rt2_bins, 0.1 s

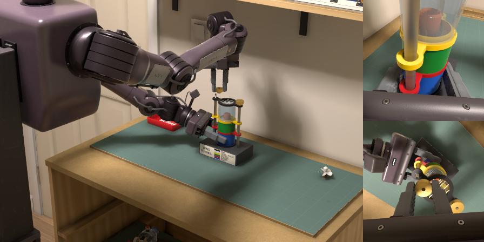R 655 -69 238, 4 2 -100, 74 -67 2, 23. L 657 -99 79, 34 -89 -31, -93 -35 0, 54. Base. Camera -756 -1176 910, 68 61 -40, 67 -74 0

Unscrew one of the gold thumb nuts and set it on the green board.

0 127 110 128 133 116 111 221 128 128 128 128 128 128 152 128 128 128
